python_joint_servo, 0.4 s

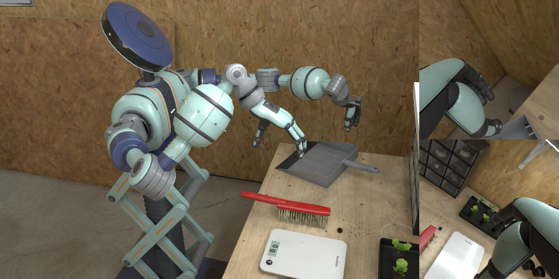R joints 102 49 -57 93 -106 104 -143, 568 -292 1242, 0 0 -100, 100 0 0, 96, tips 15 -12 123, 21 106 124, 4 106 125, -13 107 122. L joints 90 20 -75 56 42 -105 96, 724 253 1025, 5 -2 -100, -35 -94 0, 32, tips 15 -23 124, 21 -70 126, 4 -70 125, -12 -71 122. Torso joints 370. Camera 763 -1184 1808, -34 79 -51, 93 35 -8
right.servo_j([1.787, 0.848, -0.989, 1.622, -1.857, 1.819, -2.489])
right.gripper.move(0.096)
right.move_thumb(0.015, -0.012, 0.123)
right.move_index(0.021, 0.106, 0.124)
right.move_middle(0.004, 0.106, 0.125)
right.move_ring(-0.013, 0.107, 0.122)
left.servo_j([1.563, 0.343, -1.301, 0.972, 0.740, -1.837, 1.680])
left.gripper.move(0.032)
left.move_thumb(0.015, -0.023, 0.124)
left.move_index(0.021, -0.070, 0.126)
left.move_middle(0.004, -0.070, 0.125)
left.move_ring(-0.012, -0.071, 0.122)
torso.move(0.370)

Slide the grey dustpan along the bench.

left.servo_j([1.554, 0.346, -1.301, 0.979, 0.734, -1.830, 1.687])
left.move_thumb(0.015, -0.022, 0.124)
